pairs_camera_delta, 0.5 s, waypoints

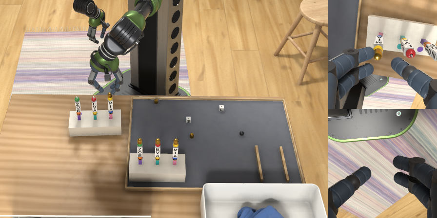R -320 -351 2322, -3 68 73, -62 56 -55, 27, tips 0 -23 145, 12 22 147, -12 22 147. L -187 -68 1552, -2 68 73, -99 7 -10, 21, tips 0 20 146, 12 -18 147, -12 -18 147. Base. Camera 2102, 2 -68 -73

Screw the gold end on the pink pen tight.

R: grip=-1 thumb thumb_x=+0 thumb_y=+0 thumb_z=+0 index index_x=+0 index_y=+0 index_z=+0 middle middle_x=+0 middle_y=+0 middle_z=+0 | L: position x=+3 y=+16 z=+19 rotation rx=-0.1 ry=+0.1 rz=+0.1 grip=+1 thumb thumb_x=+0 thumb_y=+1 thumb_z=+0 index index_x=+0 index_y=+0 index_z=+0 middle middle_x=+0 middle_y=+0 middle_z=+0 | base forward=+0 left=+0 turn_left=+0.0
